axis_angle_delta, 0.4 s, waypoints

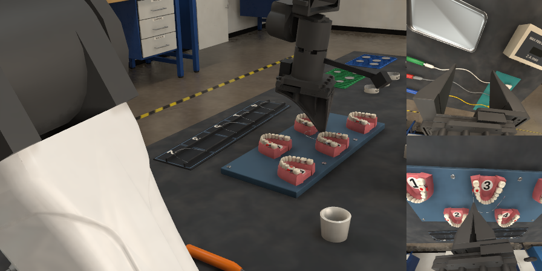R 286 -410 42, 12 1 -99, -7 100 0, 0. L 398 297 101, -9 0 -100, 2 100 0, 75. Camera 39 422 380, 48 -79 -38, -86 -50 -5

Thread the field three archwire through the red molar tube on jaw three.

right position: 0.5 0.0 0.1
left position: 0.0 0.0 0.0
